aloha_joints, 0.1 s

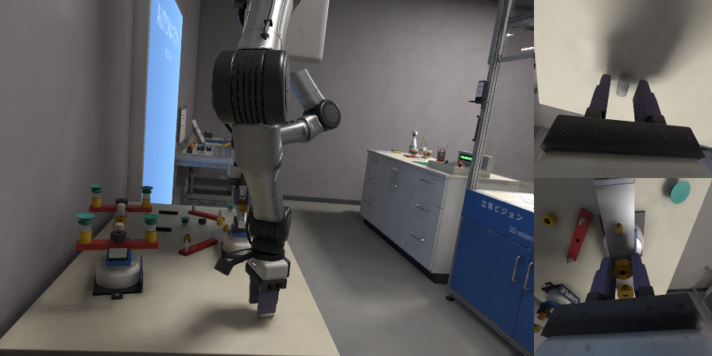R joints -45 8 -33 121 -18 -79 117, 50 -87 152, 0 0 -100, -99 -11 0, 25. L joints 15 54 -115 101 -7 -46 -54, 18 320 39, 0 0 -100, 29 -96 0, 35. Torso joints 693. Base. Camera 134 1086 439, -13 -98 -18, -99 11 10
[0.270, 0.934, -2.006, 1.755, -0.119, -0.799, -0.935, 0.37, -0.787, 0.134, -0.581, 2.107, -0.319, -1.374, 2.039, 0.27, 0.693, 0.000, 0.000, 0.000]

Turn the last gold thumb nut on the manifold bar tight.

[0.270, 0.933, -2.005, 1.755, -0.118, -0.800, -0.935, 0.37, -0.793, 0.127, -0.572, 2.112, -0.320, -1.373, 2.053, 0.00, 0.693, 0.000, 0.000, 0.000]
